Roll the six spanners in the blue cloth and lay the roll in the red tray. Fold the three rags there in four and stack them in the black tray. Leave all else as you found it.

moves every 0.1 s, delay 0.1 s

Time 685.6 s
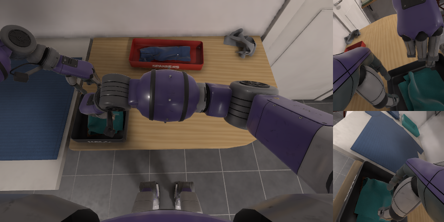C566 R448624307501600507404499527025t515519624i515575626m506544574r490540566e547579294 L432621332502599488402499479021t515478625i515429625m506456574r490460566e382549272 E500566

R533498509498513500500 L512497504498493499500e501498503
R534499510498513501500 L512497503498493499500e501497504
R534498511498513501500 L513497503498492499500
R535499512498514500500 L513498503498492499500
R533499513498514500500 L512498502498493499500
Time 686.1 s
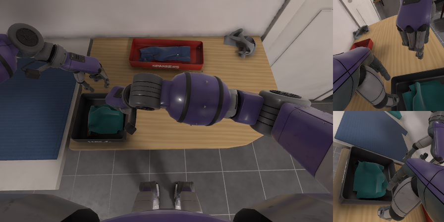C566 R468623313501600503415499552025t515519624i515575626m506544574r490540566e562581289 L440619334506599484407500464021t515478625i515429625m506456574r490460566e383549273 E500566

R533500513498513501500 L512498502497493499500
R533500513499513501500e526497491 L512498501497492499500
R533500512500514501500e525497490 L513498501498492499500
R532500512502514501500 L513498500498493498500
R532500513503515502500 L512497500498493498500
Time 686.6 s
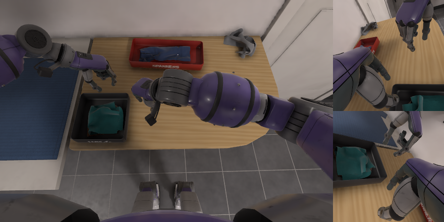C566 R483622319499600501429499570025t515519624i515575626m506544574r490540566e576580283 L446619334510598481412499453021t515478625i515429625m506456574r490460566e384549274 E500566

R531501513504515502500 L512497500497493498500
R531501514504515502500 L512498500497493498500
R531501515504514501500 L513498500498493498500
R531501515503514501500 L512498500498493498500
R530501516503515502500 L512498500497493498500
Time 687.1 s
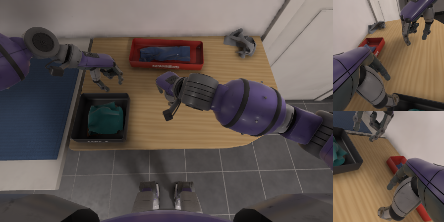C566 R502623327497600509452491587025t515519624i515575626m506544574r490540566e586580275 L453617334517596478420500441021t515478625i515429625m506456574r490460566e384550275 E500566

R530501517504515502500e514497489 L513499500497493498500
R531502517504515502500e513496490 L513499500498493498500
R529502517504514502500 L512499499498493498500
R524502514503512501500 L509498499498494499500
R516502510502508500500 L506499500498496499500
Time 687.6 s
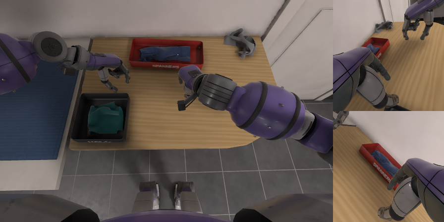C566 R515623335496599515475484595025t515519624i515575626m506544574r490540566e591578269 L459616334522594476427500432021t515478625i515429625m506456574r490460566e385550276 E500566

R509501506501505500500 L504500500499498499500
hold
L500500500
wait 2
L500500500
B500498500
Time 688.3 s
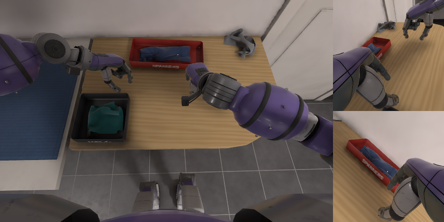C566 R519624337497599517481483597025t515519624i515575626m506544574r490540566e592579269 L461616334524594475429499430021t515478625i515429625m506456574r490460566e385550276 E500566

B501495500
B502489500
B504483500
B505478501
B506473501
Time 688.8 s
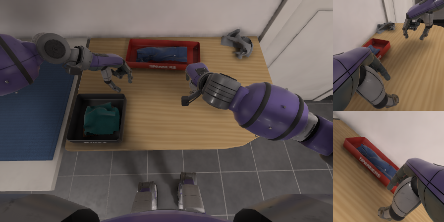C566 R519624337497599517481483597025t515519624i515575626m506544574r490540566e590579268 L461616334524594475429499430021t515478625i515429625m506456574r490460566e384550276 E500566

B506469501
B507466500
B507465500
B508464501
B508464501
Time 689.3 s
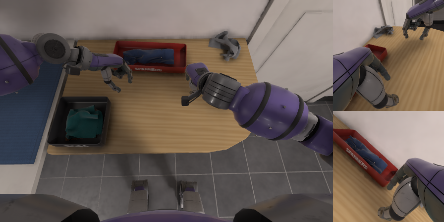C566 R519624337497599517481483597025t515519624i515575626m506544574r490540566e592579269 L461616334524594475429499430021t515478625i515429625m506456574r490460566e385550276 E500566

B507464501
B507466500
B507468500
B506473500
B505477501
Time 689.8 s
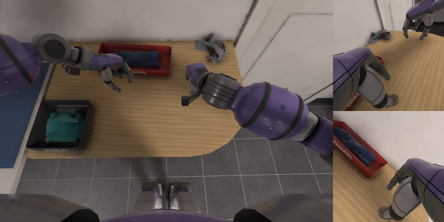C566 R519624337497599517481483597025t515519624i515575626m506544574r490540566e591579268 L461616334523594475429499430021t515478625i515429625m506456574r490460566e385550276 E500566

B503482501
B502487500
B501493500
hold
hold
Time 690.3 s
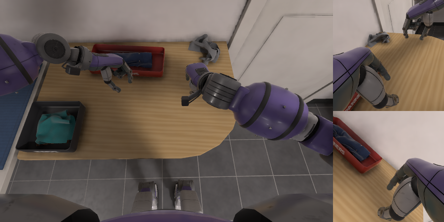C566 R519624337497599517481483597025t515519624i515575626m506544574r490540566e592579268 L461616334523594475429499430021t515478625i515429625m506456574r490460566e385550276 E500566

hold
hold
hold
hold
hold
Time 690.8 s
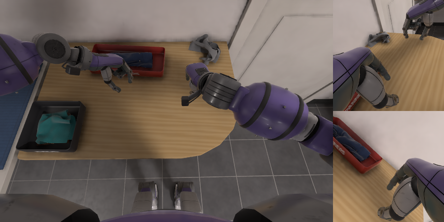C566 R519624337497599517481483597025t515519624i515575626m506544574r490540566e592579269 L461616334524594475429499430021t515478625i515429625m506456574r490460566e385550276 E500566

R500501500 L500501500
R500508498499500500500e496514492 L500508499499500500500e500512498
R500518497498500500500e491531485 L500517497498500500500e500527497
R500526496e488543482 L500526496e499537496
R500526499e487544482 L500527499500500500500e499538497
R500526500e487541484 L500526500e499537497
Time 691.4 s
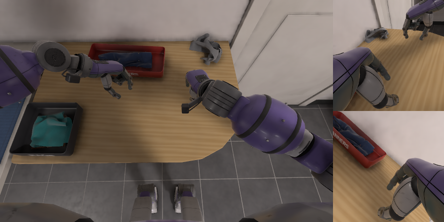C566 R519626330497599514480486597025t515519624i515575626m506544574r490540566e587586255 L461619326524593473429498430021t515478625i515429625m506456574r490460566e385557268 E500566

R500521502e489536488 L500521501e499532498
R500519501e489534490 L500519501e498529499
R500518501e488534490 L500518502501500500500e499528499
R500518502501500500500e486534488 L500517502e499529498
R500512503502500500500e485532489 L500513502501500500500e499528498
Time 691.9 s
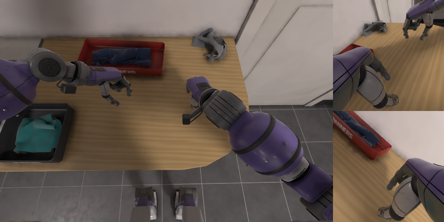C566 R519623324497599516480484597025t515519624i515575626m506544574r490540566e581590242 L461616320523594474429498430021t515478625i515429625m506456574r490460566e384558260 E500566

R500507502e484528490 L500507502501500500500e500524498
R500500502e488515493 Le500512498
L500499501
hold
hold
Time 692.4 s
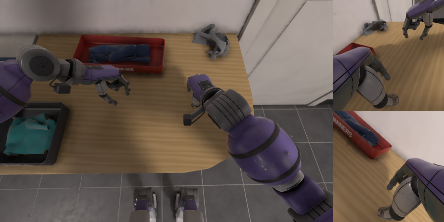C566 R519620323497599516480483597025t515519624i515575626m506544574r490540566e576594238 L461613319523594475429499430021t515478625i515429625m506456574r490460566e385561258 E500566

hold
R501500508502501500500t500506500i499493500
R502498519503502500500t500512500i500488500
R503497530504502501500t500512500i500486500
R504496538505502501500t500510500i500493500
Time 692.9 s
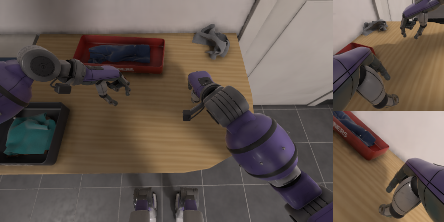C566 R520619330497598520483480596010t515529625i515564626m506544574r490540566e574594242 L461613319523594475429499430021t515478625i515429625m506456574r490460566e385561258 E500566

R505496542506503501500t500504500i500495500
R505496543506504501500t500500499i500497499
R505498542506503501500t500501500i500498500
R505499541506503500500
R505499542506503501500
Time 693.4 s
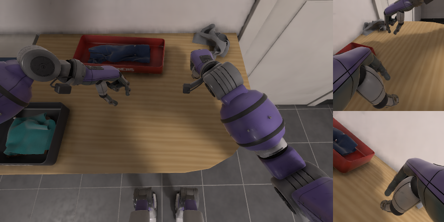C566 R522618355497595531489469594003t515533625i516559626m506544574r490540566e569594255 L461613319523594475429499430021t515478625i515429625m506456574r490460566e385561258 E500566

R505499542507503501500t500501500e491496524
R505499542507503501500e490495524
R505500541506503501500e488494524
R505500542506503501500e486493525
R505502542506503501500i500500499e486491525
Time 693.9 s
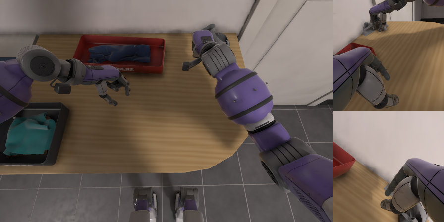C566 R525617378497591541494459591002t515534625i516559626m506544574r490540566e563591268 L461613319523594475429499430021t515478625i515429625m506456574r490460566e385561258 E500566

R506504542505502500500
R507506544504502500500
R506511542503502500500
R505514537503501500500
R504516527
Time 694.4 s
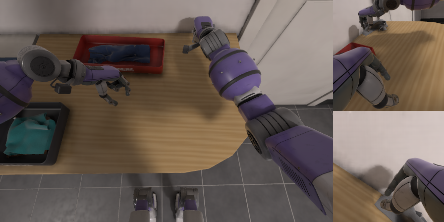C566 R528622398499589546496454589002t515534625i516559625m506544574r490540566e554583283 L461613319523594475429499430021t515478625i515429625m506456574r490460566e385561258 E500566

R503516516502500500500
R501511507
hold
hold
hold
R500501500
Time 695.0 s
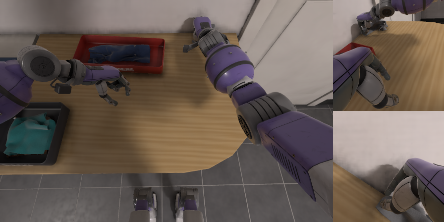C566 R529626402499588547496453588002t515534625i516559625m506544574r490540566e550580287 L461613319523594475429499430021t515478625i515429625m506456574r490460566e385561258 E500566

R500504500
R500506500
R500506499
R500505499
hold
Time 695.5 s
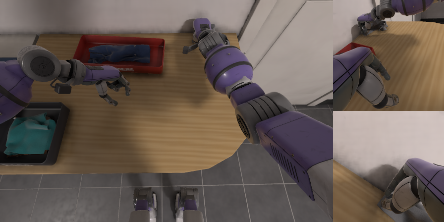C566 R529627402498588548497452588000t515537624i516559625m506544574r490540566e550580288 L461613319523594475429499430021t515478625i515429625m506456574r490460566e385561259 E500566

Rt500497501
Rt500496501
Rt500495501
Rt500494501
hold
Rt500493502
R497503497
R493503494t501493502
R488503490t501492502
R485503487
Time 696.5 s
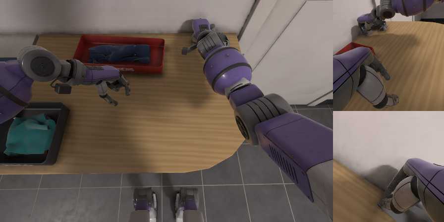C566 R526627400498588548496452588000t515536624i516559625m506544574r490540566e549582286 L461613319523594475429499430021t515478625i515429625m506456574r490460566e385561258 E500566

R483503483t501491502
R483504480
R485504478
R487504477499500500500t501491502
R489504477498500500500
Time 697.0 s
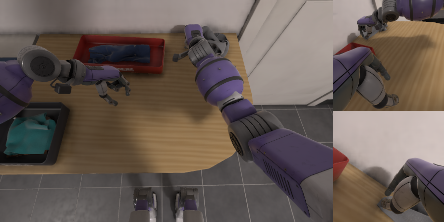C566 R519627392499588548496452588001t515536624i516559625m506544574r490540566e546589276 L461613319523594475429499430021t515478625i515429625m506456574r490460566e385561259 E500566

R490504476497500500500
R492504474497500500500t501491502
R493504473496500500500t501491502
R494504473496500500500t501490502
R494504473497500500500
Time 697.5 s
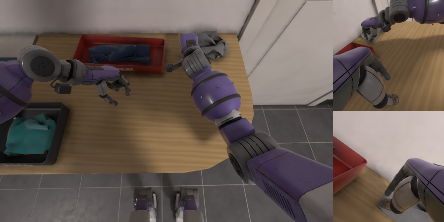C566 R514627377498590544497456590001t516535624i516559625m506544574r490540566e547594266 L461613319523594475429499430021t515478625i515429625m506456574r490460566e385561259 E500566

R495504472497500500500
R496504473496500499500
R496504473496500499500t500491502
R496504473496500500500
R497504473497500500500t499491501
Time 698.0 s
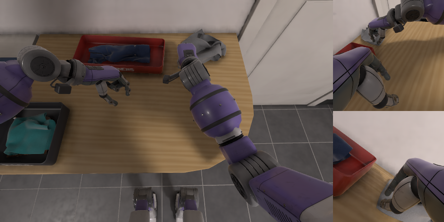C566 R512627365498592540497460592002t516534625i516559625m506544574r490540566e548598256 L461613319523594475429499430021t515478625i515429625m506456574r490460566e385561258 E500566

R497504472497500499500
R497504472496500499500
R497504472496500500500t499492502
R497504473497500500500t499493502
R497503473497500500500
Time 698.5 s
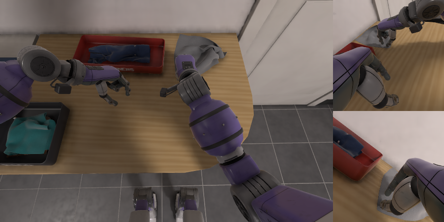C566 R510627350498594535497465594003t515533625i516559625m506544574r490540566e548600245 L461613319523594475429499430021t515478625i515429625m506456574r490460566e385561258 E500566

R497504472496500499500
R497504472496500499500t500493501
R496504472496500500500t500494501
R496503473497500500500
R497503473497500499500
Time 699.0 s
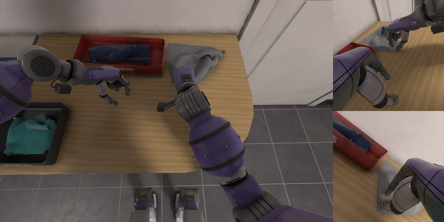C566 R508627336498595530497470595002t515534625i516559625m506544574r490540566e548600234 L461613319523594475429499430021t515478625i515429625m506456574r490460566e385561258 E500566

R497503473497500499500
R496503473496500500500t500494501
R496503474496500500500
R497503478497500500500
R498503484497500500500
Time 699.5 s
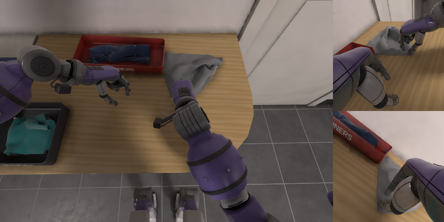C566 R506627323499597525497475597003t515533624i516559625m506544574r490540566e547599224 L461613319523594475429499430021t515478625i515429625m506456574r490460566e385561258 E500566

R499503491t501495501
hold
Rt501496501
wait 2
R501495500t500491501i499505500e508501506 L501501500501500500500t500499500
R505488503500499500500t500484501i499510500e519501514 L504502501502499500500t500494499i500505499m500500499
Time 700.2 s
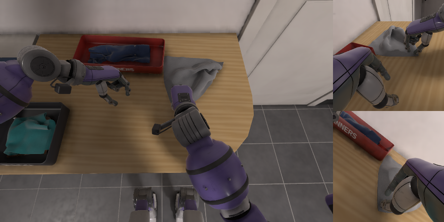C566 R506627321499597523497476597006t515531625i516560625m506544574r490540566e548599224 L461613319523594475429499430021t515478625i515429625m506456574r490460566e385561258 E500566

R515484511502497503500t500483500i499515501e534499520 L511504504507496499500t500498500i500502500m500501500
R524486517503495506500t500487499i500517500e541496518 L518505507512494497500t500495499i500505499m500500499
R531490520503495507500t500490499i500516500e542493515 L522506504512494498500t500501500i500499500m500500501
R533493522503495507500 L524505501510494499500i500499500
R535496523502495506500 L526505499508495499500m500500501
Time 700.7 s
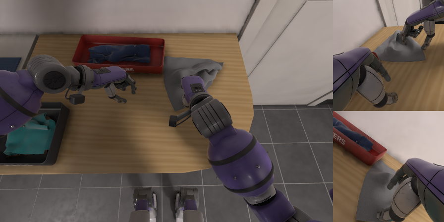C566 R518621329488595528492471596038t515510624i515583625m506544574r490540566e568597232 L470616322527596493435513425016t515475624i515431625m506457574r490460566e388566256 E500566

R536498522502495506500 L526504498507495499500
R535498522502495506500 L527504497507495500500
R532498521502496505500 L528505498507495500500
R527499520503497505500 L531505498507495500500
R523502518503497504500 L532506498507495500500
